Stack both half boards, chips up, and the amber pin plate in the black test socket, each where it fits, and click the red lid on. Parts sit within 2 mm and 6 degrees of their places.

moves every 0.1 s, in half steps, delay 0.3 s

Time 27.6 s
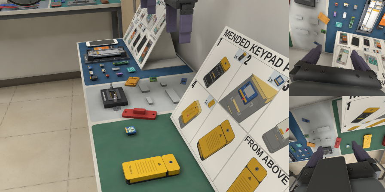C528 R522558443500600500523500403094e440514407 L504558527500600500477500597094e414514526

hold
B501496494
B502484480
B503470463
B503458450
B504453443
B504454443
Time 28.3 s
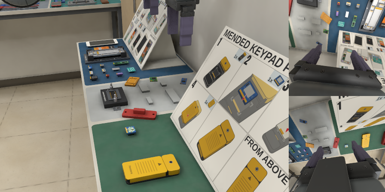C528 R523558425500600500515500401094e438514399 L512558511500600500485500599094e420514519

B503460450
B502471464
B501486482
hold
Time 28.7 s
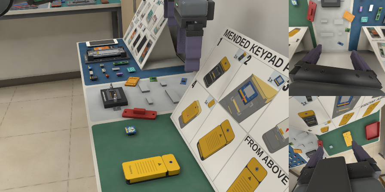C528 R521557391500600500500500400094e433514376 L523558477500600500500500600094e435514497

hold
hold
hold
hold
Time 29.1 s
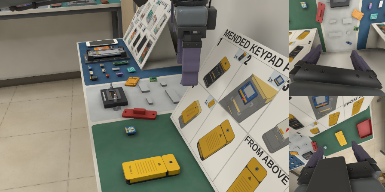C528 R520558385500600500497500400094e431514372 L525558471500600500503500600094e437514493

hold
L502514508500488500460
L508532518500472500460
L514552533500454500460
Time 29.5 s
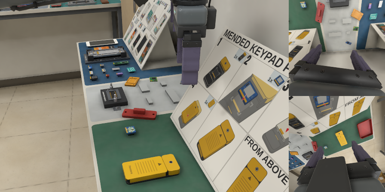C528 R520558384500600500497500400094e431514372 L525558471500600500503500600094e437514493

L518570542500436500500
L522586548500424500460
L524592552501420498466
L526590553501420498500
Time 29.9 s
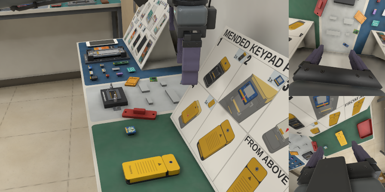C528 R520558384500600500497500400094e431514372 L527569477499600500469500595068e439514493

L524586552501422498500
L519578545501434498500
L515568535501448498500
L512558525501460498500
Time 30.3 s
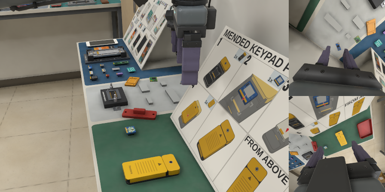C528 R520558384500600500497500400094e431514372 L533589489500600500420500560034e447512487

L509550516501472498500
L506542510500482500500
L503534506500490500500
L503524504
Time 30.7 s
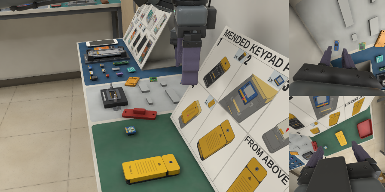C528 R520558384500600500497500400094e431514372 L536603495500600500405500531034e456509484

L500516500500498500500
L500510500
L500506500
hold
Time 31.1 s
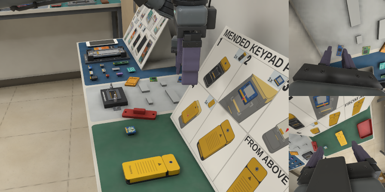C528 R520558384500600500497500400094e431514372 L536609496500600500403500526034e461507485

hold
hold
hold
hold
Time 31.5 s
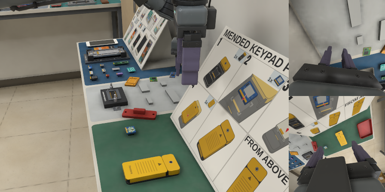C528 R520558384500600500497500400094e431514372 L536610496500600500403500526034e462506485

L502478501
L502456501
L499440502
L498434499
L498444499
L498462499
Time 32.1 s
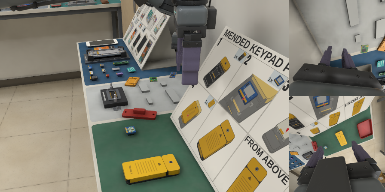C528 R520558384500600500497500400094e431514372 L536599496500600500403500526034e456508484

L500478500
L500490500
hold
L499500502
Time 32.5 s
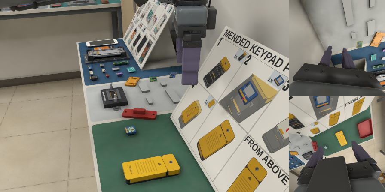C528 R520558384500600500497500400094e431514372 L536592496500600500403500526034e453510485

hold
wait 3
B501496500
B504485500
B508471501
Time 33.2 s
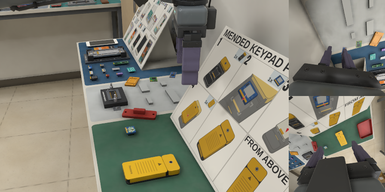C528 R520558384500600500497500400094e431514372 L536592496500600500403500526034e453510485

B509465501
B508470500
B504485500
hold
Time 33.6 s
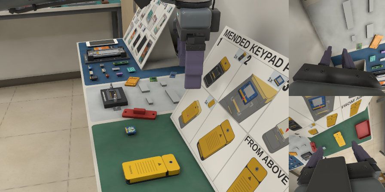C528 R523557373500600500497500400094e434514361 L539592485500600499403500526034e455510474

hold
hold
hold
hold
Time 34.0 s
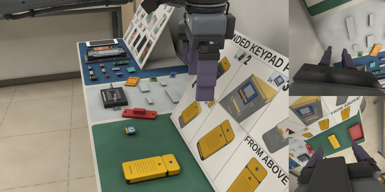C528 R523558370500600500497500400094e434514357 L539592482500600500403500526034e456510471

hold
L489502487502514501500
L476504473504530502500
L460508456506550501500
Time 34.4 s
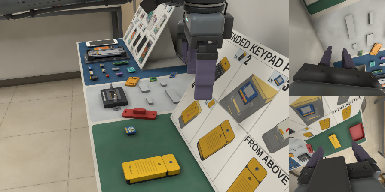C528 R523558370500600500497500400094e434514357 L539592482500600500403500526034e456510471

L452510442510568503500
L442512432510578508500
L440512431509582509500
L439512428508582511500
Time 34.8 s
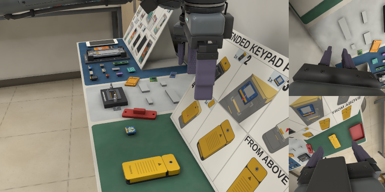C528 R523558370500600500497500400094e434514357 L531593472499600505419496559034e447513473

L439510428508582511500
L439510428507580513500
L439512428507580515500
L442510427507582517500
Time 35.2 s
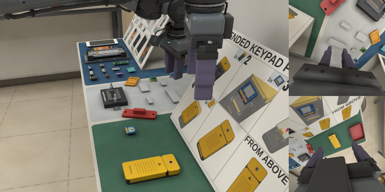C528 R523558370500600500497500400094e434514357 L519595458497599513464487592034e439514480

L441510429506580519500
L440510431506576522500
L445510434506572522500
L454508443503564520500
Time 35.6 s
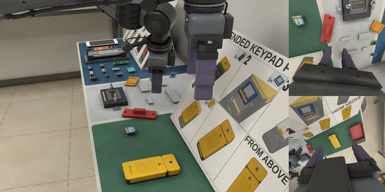C528 R523558370500600500497500400094e434514357 L505598443496598521527481594034e440514483

L460506453502554517500
L468506462503542515500
L475504466502534513500
L481502476501526510500
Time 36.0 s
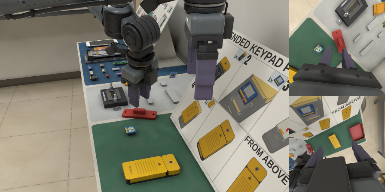C528 R523558370500600500497500400094e434514357 L493600429495596528574485566034e443513478

L485502482501518507500
L491502488500512504500
L493500492501508503500
L496500495
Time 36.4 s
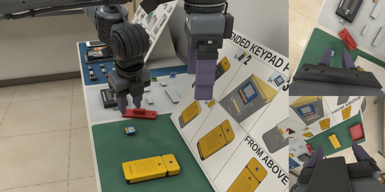C528 R523558370500600500497500400094e434514357 L487601422494595532589491544034e445513474

L497500496500502500500
hold
hold
hold
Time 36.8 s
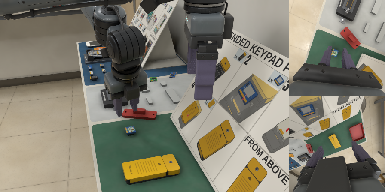C528 R523558370500600500497500400094e434514357 L486601421494594532591492541034e445513473

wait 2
L508502518499488497500
L517502539499472490500
L527500567497452485500
L537500586495436479500
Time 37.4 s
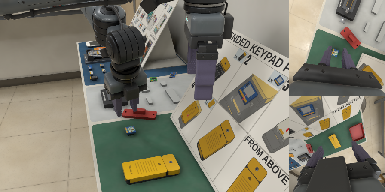C528 R523558370500600500497500400094e434514357 L486601421494595532591492541034e445513474

L544502599495426477500
L545502605493420476500
L546502607494418478500
L548502608493418480500
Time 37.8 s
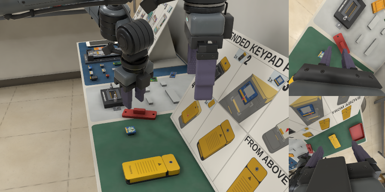C528 R523558370500600500497500400094e434514357 L494601437494596527565483574034e439514485

L550500605493416480500
L549500606493416483500
L549502606494416485500
L547502606493416487500
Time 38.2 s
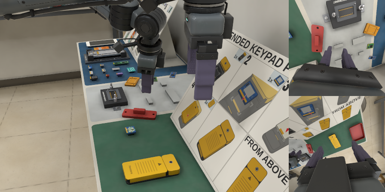C528 R523558370500600500497500400094e434514357 L506601464496599516496484599034e430514487

L548500604492418489500
L546500600491422491500
L540502586492430493500
L534506571493440496500
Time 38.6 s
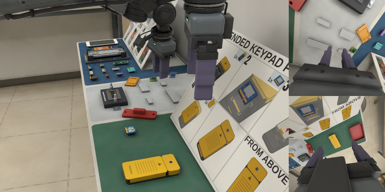C528 R523558370500600500497500400094e434514357 L517601488498600508435492576034e434514479

L528512557495452497500
L523518545496464498500
L514524528496476498500
L511526517498484499500
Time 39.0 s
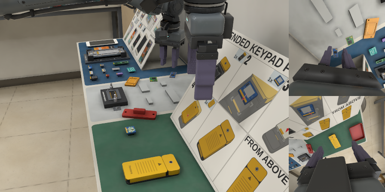C528 R523558370500600500497500400094e434514357 L525603506499600502407499538034e448513477

L504522509500492500500
L502516505501496498500
L499512502
L500506500
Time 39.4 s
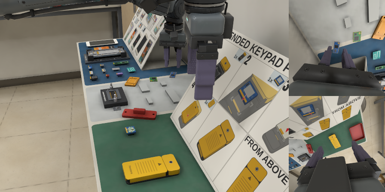C528 R523558370500600500497500400094e434514357 L527608510499600500403500525034e455511478

hold
hold
hold
hold
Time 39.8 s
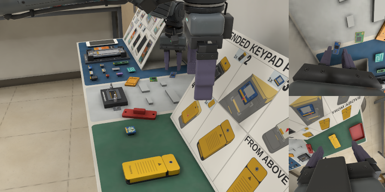C528 R523558370500600500497500400094e434514357 L527610511500600500403500524034e456510478

hold
L501514503
L503524504
L503522504
L502518501
L498516499
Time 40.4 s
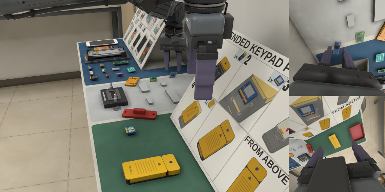C528 R523558370500600500497500400094e434514357 L527612511500600500403500524034e458510480

L500510500
L502506501
hold
hold
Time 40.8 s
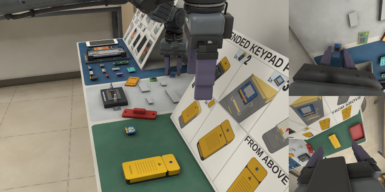C528 R523558370500600500497500400094e434514357 L527616511500600500403500524034e460509481

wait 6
L500500500500500500486
hold
hold
hold
hold
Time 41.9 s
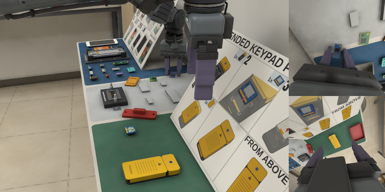C528 R523558370500600500497500400094e434514357 L527617511500600500403500524034e461509481

L500500500500500500497
L500492500
L500478500
L498466499
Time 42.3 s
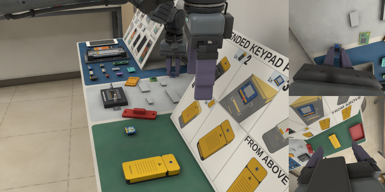C528 R523558370500600500497500400094e434514357 L527617511500600500403500524021e461509481

L501460498
L500464500
L500472500
L500484500
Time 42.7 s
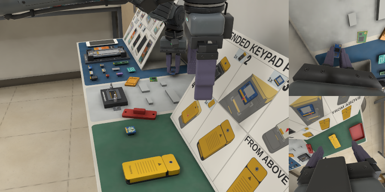C528 R523558370500600500497500400094e434514357 L527611511500600500403500524021e456510479

L500492500
hold
L500498500
hold
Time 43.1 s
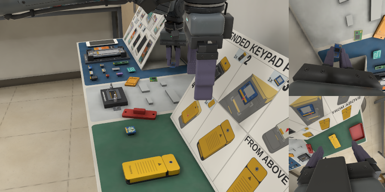C528 R523558370500600500497500400094e434514357 L527606511500600500403500524021e454511478

hold
hold
L490496492500512500500
L478490481500530500500
L461490467500554500500
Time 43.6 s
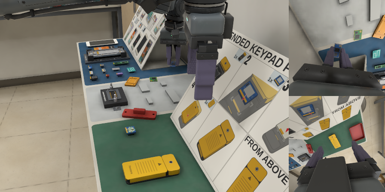C528 R523558370500600500497500400094e434514357 L527605511500600500403500525021e454511478

L449490456500572500500
L440494451499582502500
L439496449499586502500
L441498450500588500500
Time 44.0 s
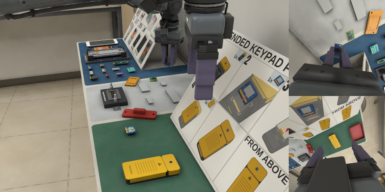C528 R523558370500600500497500400094e434514357 L518602503500600500424500565021e441514477

L439498449498588499500
L439498449498588499500
L439500449500588500500
L439500449499586502500
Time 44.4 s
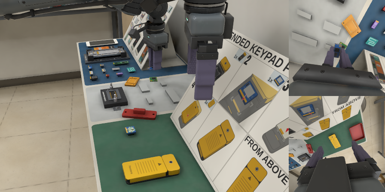C528 R523558370500600500497500400094e435514357 L506602493500600500474500597021e422514479

L441500450497586501500
L441500450497586501500e460484556
L443502450500584500500e470484563
L449502456500576500500e481484556
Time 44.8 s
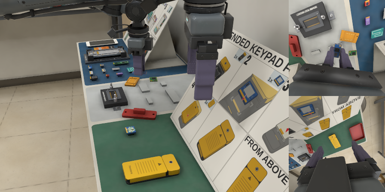C528 R523558370500600500497500400094e434514357 L490602480500600500549500587021e409512487

L454502459497566501500e491486550
L461502467497556501500e498488545
L469504474500546500500e505492537
L475510479500536500500e510494528
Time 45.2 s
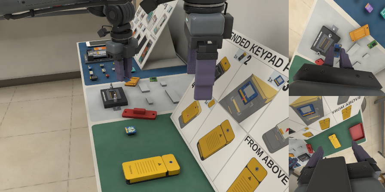C528 R523557370500600500497500400094e434514357 L480602471500600500585500552021e405508500

L482516483499526502500
L489518492499516502500
L494516494498510499500
L498514499
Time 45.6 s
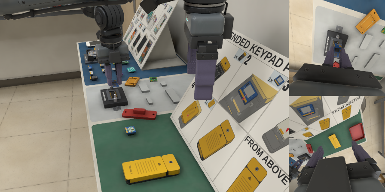C528 R523558370500600500497500400094e434514357 L474604467499600500597501525021e407507507

L500510500
L501506498
hold
hold
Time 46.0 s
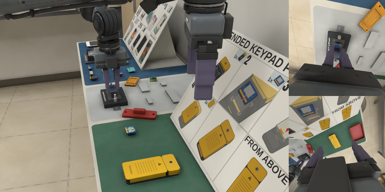C528 R523558370500600500497500400094e434514357 L473607466500600500598500521021e409507508

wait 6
L500508500500498500500
L501514498500496500500
L501512498
L500510500
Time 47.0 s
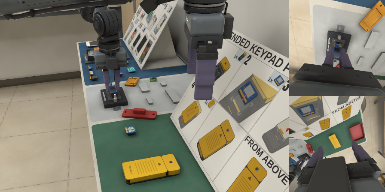C528 R523558370500600500497500400094e434514357 L473608466500600500598500521021e409507508

L502508501
L502506501
L500504500
hold
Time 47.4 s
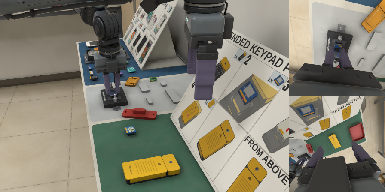C528 R523558370500600500497500400094e434514357 L473611466499600500597501522021e410507507

hold
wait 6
L501502498
hold
L501502498
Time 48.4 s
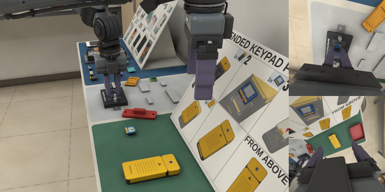C528 R523558370500600500497500400094e434514357 L473611466500600500597500522021e410507507

L500502500
L500504500
L500504500
hold
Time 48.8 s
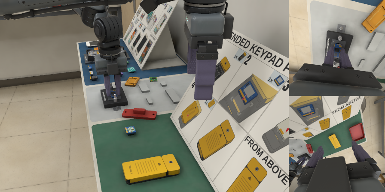C528 R523558370500600500497500400094e434514357 L473612466500600500597500522021e411508507

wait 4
L500500500
hold
hold
hold
L500500500500500500506
hold
hold
hold
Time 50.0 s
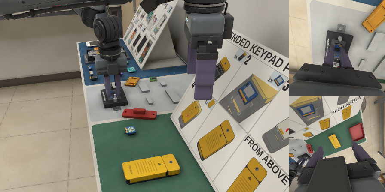C528 R523558370500600500497500400094e434514357 L473612466500600500597500523021e411508507

hold
hold
L500496500
L500484500
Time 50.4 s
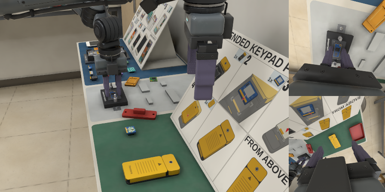C528 R523558370500600500497500400094e434514357 L473612466500600500597500522027e411508507

L500474500
L499468502
L500468500
L498474499
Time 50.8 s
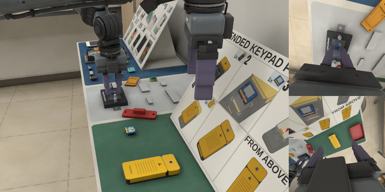C528 R523558370500600500497500400094e434514357 L473608466500600500597500522027e409507508

L500484500
L502490501
L500496500
hold
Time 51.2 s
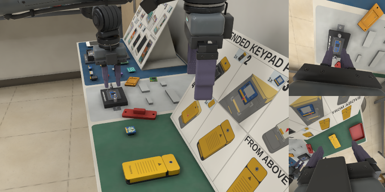C528 R523558370500600500497500400094e434514357 L473603466500600500597500522027e407506508

hold
L509498516500508500525
L517498539500516500500
L530498566500528500500
L538498585500536500500
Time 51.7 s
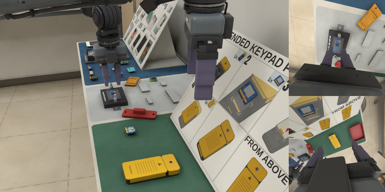C528 R523558370500600500497500400094e434514357 L473602466500600500598501522027e407506508

L541498591500538500500
L538500585500536500500
L531508569500530500500
L524516552500522500500
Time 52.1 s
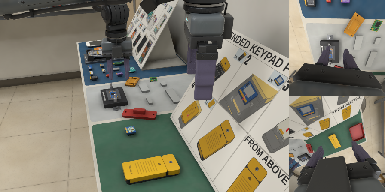C528 R523558370500600500497500400094e434514357 L481602482500600500600500499052e412505514

L514522533500514500500
L508526518500508500500
L502524508500504500500
L503518504
